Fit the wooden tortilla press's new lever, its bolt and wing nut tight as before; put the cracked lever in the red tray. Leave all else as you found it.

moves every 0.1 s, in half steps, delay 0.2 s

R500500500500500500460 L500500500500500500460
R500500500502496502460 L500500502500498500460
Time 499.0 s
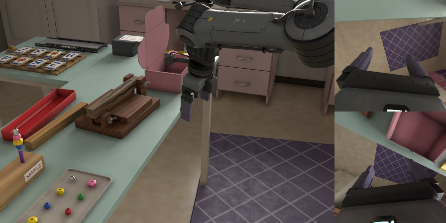C528 R528614587492599487475511596094e618577580 L518626487494596528557480580094e564549408

R498502500505492503460 L500498508502492500460
R494508503512478508500 L498496521504480497500
R491512504521460516500 L497492535505466495500
R491514506528448519464 L495488550507454493462
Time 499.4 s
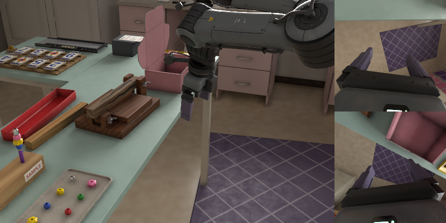C528 R527615587490599490466506594080e619577580 L518625489493596529550478584081e565550409

R489516504532440520500 L495488558510446490500
R486516503536436519500 L492486563513442491500
R488514500538436517500 L493486560513442491500
R488512500540436517500 L493486560514442489500
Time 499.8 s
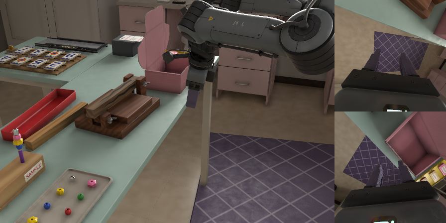C528 R524618588475597507430477568044e627579586 L516622501487594532513470594043e565556416

R487510498540436515500 L493484560514442489500e511536549
R487510494541436512500 L495486558514446489500
R486508492543438510500 L496488554514452489500
R488508490545440510500 L493492538511464492500
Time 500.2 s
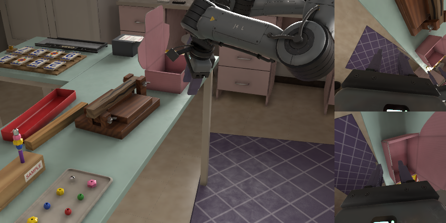C528 R522620587458588520413455517044e631576603 L515619515480592535470460587043e567564426

R489506488545440510500e464448601 L496494521507480497500
R493508487546440507500 L500498508504492497500
R497508482548440505500
R496508480550442505500
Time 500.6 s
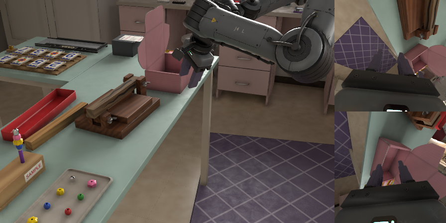C528 R519622585441576526421453460044e622565624 L514618520478590537452457577043e568567431

R498508478550444507500 L500500500
R502508477552444506500
R503508475552446506500
R505508473554446508500
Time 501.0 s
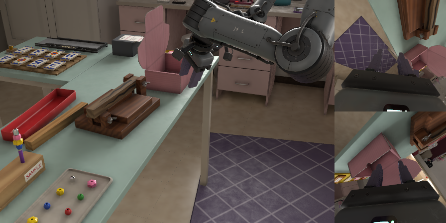C528 R519623581426563524451475416044e608554632 L514618520478590537452457577043e568567431

R506508470557446509500
R508506468557448511500e471500475
R510506468557450511500e506526477
R516510464558452513500e531538480
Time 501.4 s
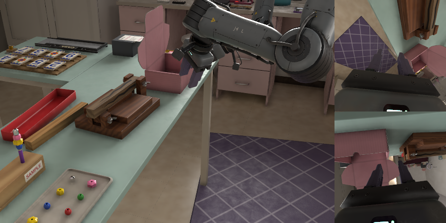C528 R519624575413547515490513401044e597550628 L514618521478590537453457577043e568567431

R518510464558454515500e537538483
R519506464558454517500e534532485
R521506463561454521500e531526490
R527508462561456523500e528524488
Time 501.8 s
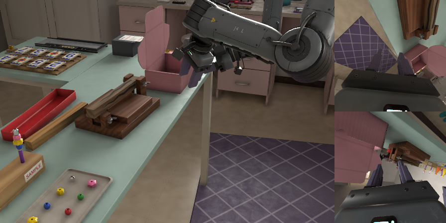C528 R523626566406533499520554418044e604557624 L514618520478590537453457577043e568567431

R531508461560458525500e529522490
R533508461558458527500e529520490
R538510462557460530500e529518492
R541510461557460534500e524516489
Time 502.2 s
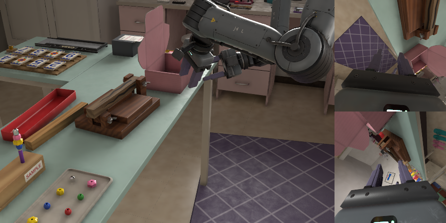C528 R530628558404519480526588460044e610562622 L514618520478590537453457577043e568567431

R545508461556462538500e524516489
R546506463550464539500e529516490
R547506467546468538500e529516492
R538506476534478530500e517510493
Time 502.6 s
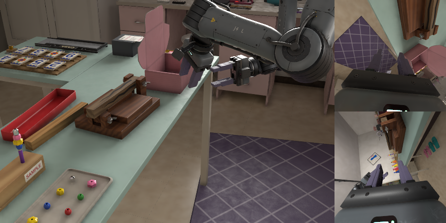C528 R540630550410506457504600505044e616566620 L514618520478590537453457577043e568567431

R524504485520488519500e505504493
R509500492508494509500
hold
hold
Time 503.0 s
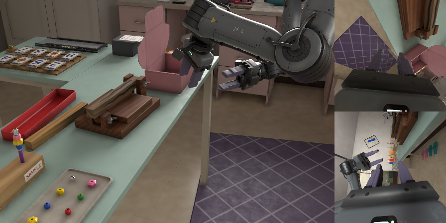C528 R545630546415500448486597522044e619568618 L514618520478590537453457577043e568567431

R500500500
B501504495
B503512487
B506520479
B508527471
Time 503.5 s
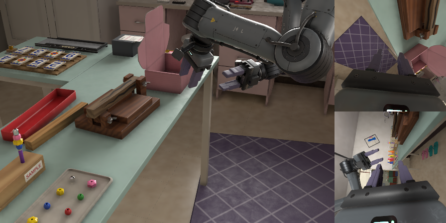C528 R545630546414500449487597522044e619568617 L514618521479590537453457577043e565567430

B511534463
B513541456
B515546450
B516551445
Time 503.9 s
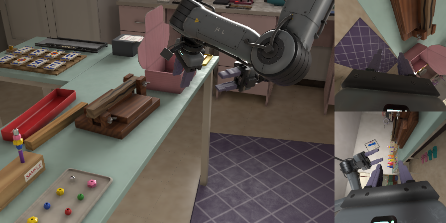C528 R540631544410500457489597523044e620568605 L506618522482590539461457582043e546567426

B518555440
B520559435
B522562431
B522564429
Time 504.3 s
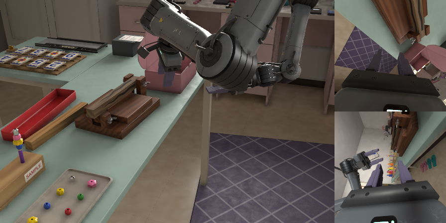C528 R530631540403500474493597525044e620568586 L493618524489591541476457587043e514567424

B522565429
B523566428
B523565428
B522563430
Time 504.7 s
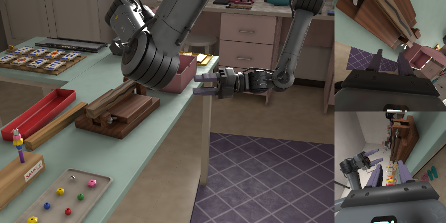C528 R517631538400500496499597526044e615568564 L477618531499591542496457590043e476567428

B521560433
B520558436
B518555440
B516550446
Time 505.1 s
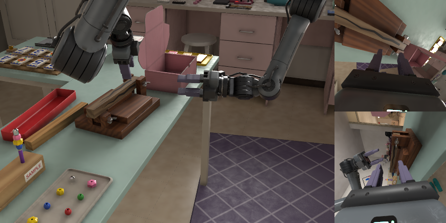C528 R504631540401500517504597525044e606568544 L464618542508591542515457589043e442567441

B514544452
B512538458
B510532465
B508525473
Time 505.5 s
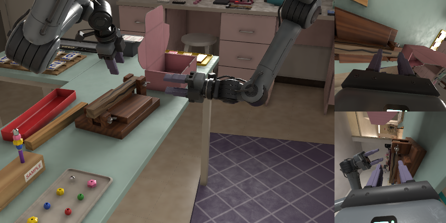C528 R495630543406500533508597524044e596568531 L455618551514590540529457586043e418567454

B505517481
L502500500 B502509489
hold
hold
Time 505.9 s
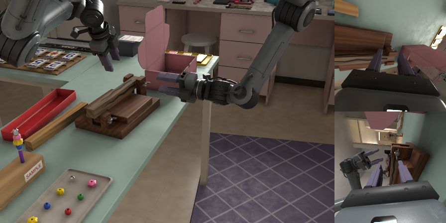C528 R491630545408500540510597524044e592568527 L452618556517590539536457583043e410567461

hold
hold
R495504505502500500500 L503510506
R490510514504502497500 L509522513500502500500
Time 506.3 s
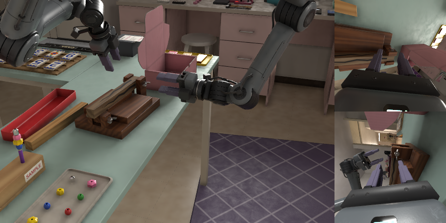C528 R491630545408500540510597524044e592568526 L452618556517590539536457583043e410567461

R482518524506504497500 L514536522500504500500
R475524531507506497500 L517546527500504500500
R470522532506506497500 L518552529500504502500
R466514527504504497500 L515552528502504502500
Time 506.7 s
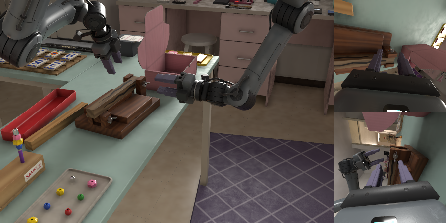C528 R488633549409500542512596527044e587570524 L454624560518591538538458582043e412568463

R464506523 L515550524
R465502519 L510546520
R476500513 L507532515
R487500507 L504518509
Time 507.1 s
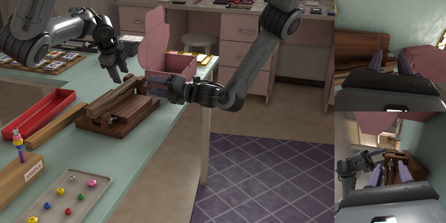C528 R480636555410500544514595529044e579572522 L458636565518591538540458581043e416569467

R494500503 L503510504
hold
L500500498
R500500500500500500460 L500500498500500500460
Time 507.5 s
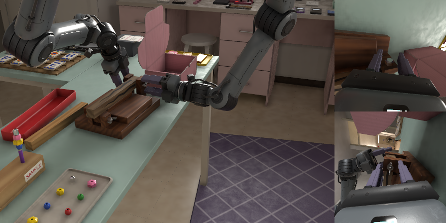C528 R478636556410500544514595529044e577572522 L458639567518590539540457581043e417570468

R500500500500500500460 L500500498500500500460
R500500500500500500460 L500500500500500500460
L500500500500500500463
R500500500500500500468
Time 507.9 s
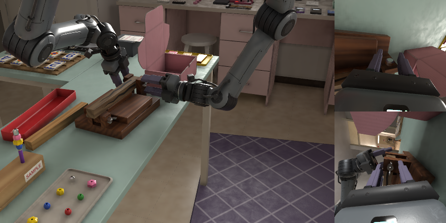C528 R478636556410500544514595529039e577572522 L458639567518590539540457581029e416570468

hold
R500500498506500497500
R500500498530500486500
R500500498554500473500
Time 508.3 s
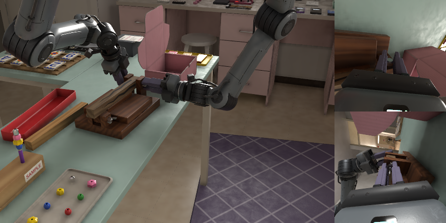C528 R478636556410500544515594530015e577572522 L459639567518590539540457581020e417570468

R500500500565500467500
R500500500567500467500
R500500500567500467500e497498505
R500500500569500466500
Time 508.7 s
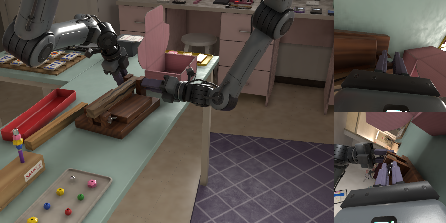C528 R478636556410500544531571564015e575571524 L459639567518590539539457581020e417570468

R500500500569500466500e504498497
R500500502567500465500
R502500502567500467500e502498500
R500500502563500469500
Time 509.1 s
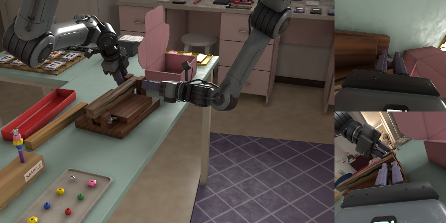C528 R478636556410500544543520588015e575571524 L458639567518590539539457581020e416570468

R500500500539500480500
hold
hold
R500500500500500500529
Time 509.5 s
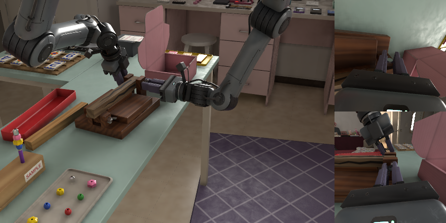C528 R478636556410500544543480588015e574571524 L458639567518590539539457581020e417570468

hold
hold
hold
hold
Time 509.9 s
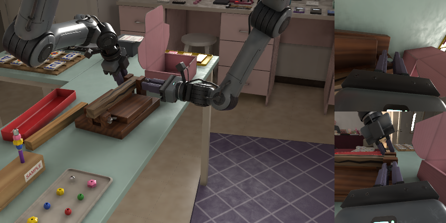C528 R478636556410500544543479588029e574571524 L459639567518590539539457581020e417570468

hold
R500500500494500503500
R500500500465500517500
R502500500433500533500
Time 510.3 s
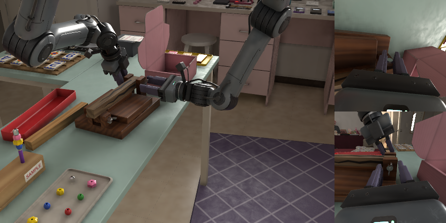C528 R478636556410500544543481588044e574571524 L458639567518590539540457581020e416570468

R502500500420500540500
R500500498418500540500
R500500500418500540500
R500500500417502543500
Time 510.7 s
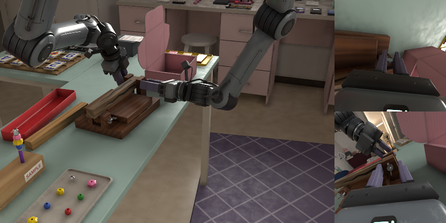C528 R478636556410500543539543581044e578572522 L458639567518590539540457581020e416570468

R500500500417502543500
R500500500416500541500
R500500502418500540500
R500500502424500539500
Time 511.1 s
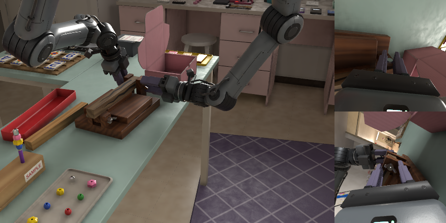C528 R478636556410500544518592536044e582573518 L458639567518590539540457581020e416570468

R512500518452500524500
R521496537
R516484531
R504468511
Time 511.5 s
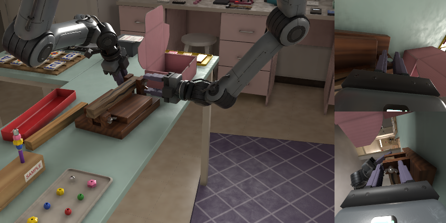C528 R480636560410500544500600499044e585573517 L458639567518590539540457581020e416570468

R502460502
R502460500
R497470493e516488517
R491480485
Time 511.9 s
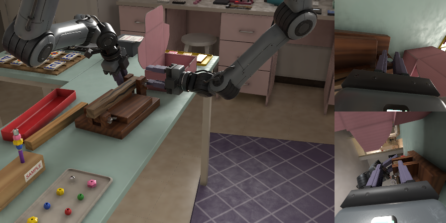C528 R481628562410501544501600500044e592570522 L458639567518590539540457581020e416570468

R487490476
R483498467500500502500
R480502459
R480502457
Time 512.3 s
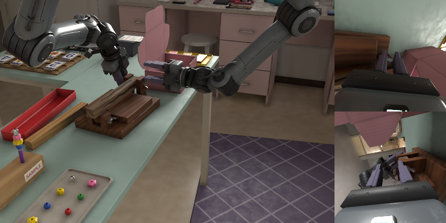C528 R479625557410500544500600500044e592570522 L458639567518590539540457581020e416570468

R483506467
R490514481
R497528493
R500538498
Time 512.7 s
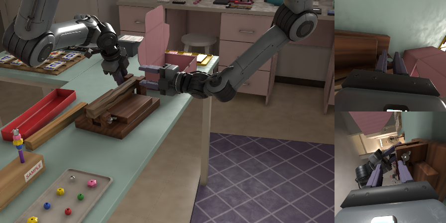C528 R475627550410500544500600500043e590572518 L458639567518590539540457581020e416570468

R503532506
R507522513
R513510526
R517504535
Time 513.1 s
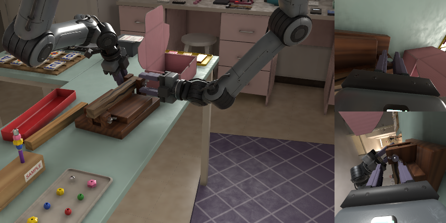C528 R476633551410499544500600500043e585574515 L458639567518590539539457581020e416570468

R520500543
R522498543
R516492531
R509486515
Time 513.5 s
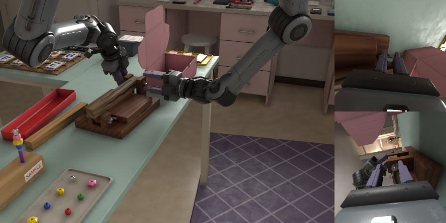C528 R480633560410500544500600500044e587573518 L458639567519590539539457581020e417570468

R503472507
R501462504
R497466496
R493478487
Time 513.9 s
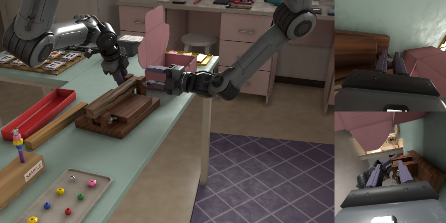C528 R481628562410500544500600500044e592570521 L458639567519590539539457581020e416570468

R487492474e498500502
R481498463
R478500457
R477502456
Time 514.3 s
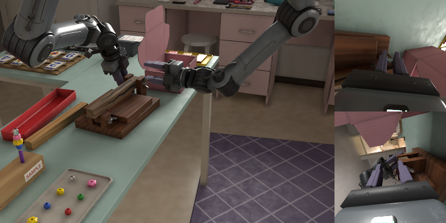C528 R479625557410500545500600500044e592570522 L458639567518590539540457581020e416570468

R485508466
R493516483
R497528493
R497536496
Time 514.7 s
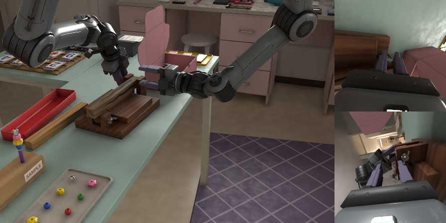C528 R475627550410500544500600500043e590572518 L458639567518590539540457581020e416570468

R503532504
R507522513
R514512528
R517504535
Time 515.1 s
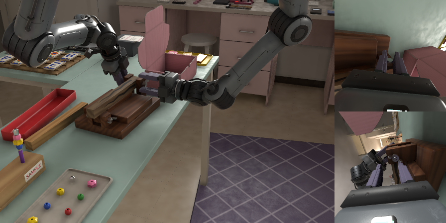C528 R476633551410499544499600500043e585574515 L458639567518590539539457581020e416570468

R520500541
R522498543
R516492531
R509486517
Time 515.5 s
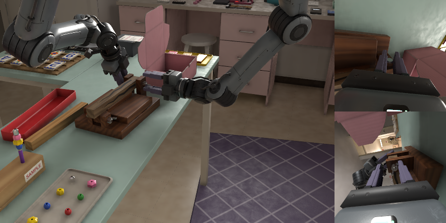C528 R480633559410500544500600500044e587573518 L459639567519590539539457581020e417570468

R503472507
R501462504
R497466496500500500500
R493478487
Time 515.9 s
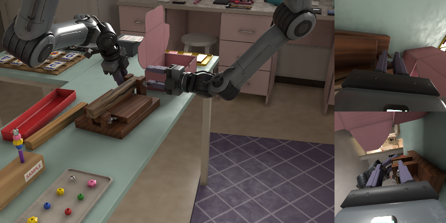C528 R481628562410500544500600500044e592570522 L458639567519590539539457581020e416570468

R487490474
R481498463
R480502457e486508490
R480502457
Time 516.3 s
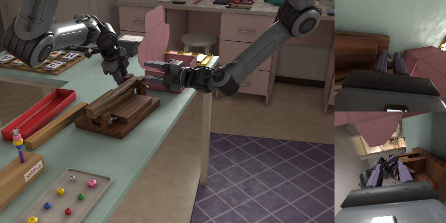C528 R479625557410500544500600500044e593570521 L458639567518590539540457581020e416570468

R484508469
R490514481
R497528493
R500538498
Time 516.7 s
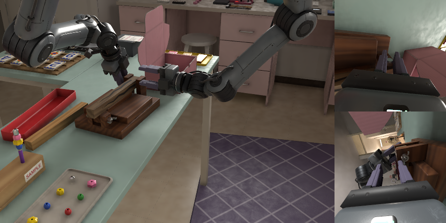C528 R475627550410500544500600500043e590572519 L458639567518590539540457581020e416570468

R503534504
R506522511
R513510526
R517504537
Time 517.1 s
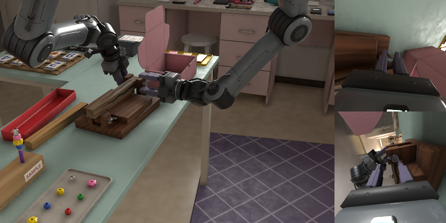C528 R476633551410500544500600500043e585574515 L458639567518590539539457581020e416570468

R520500543
R522498543
R516492530
R509486517
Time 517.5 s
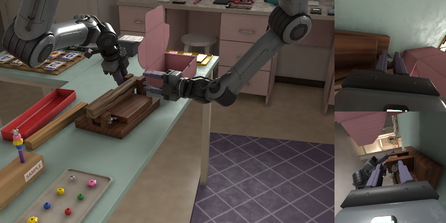C528 R480633559410500544500600500044e587573518 L458639567519590539539457581020e417570468

R504472509
R501462504
R497466494
R494478489
